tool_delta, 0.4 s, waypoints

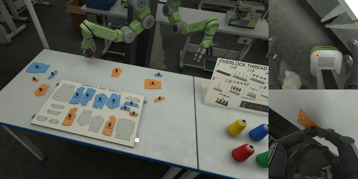R -305 756 1017, -16 96 23, -82 0 -57, 6, tips 18 -11 146, 18 12 146, -18 5 146, -18 -6 146. L 584 740 1023, 9 98 -15, -84 0 -54, 126, tips 18 74 147, 18 -74 147, -18 -74 147, -18 74 147. Base. Camera 826, 4 75 66, 100 -6 0

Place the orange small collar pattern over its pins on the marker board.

R562519474488500458494t500512494i500482492m500483491r500516491 L500500500500500500500 B500500500
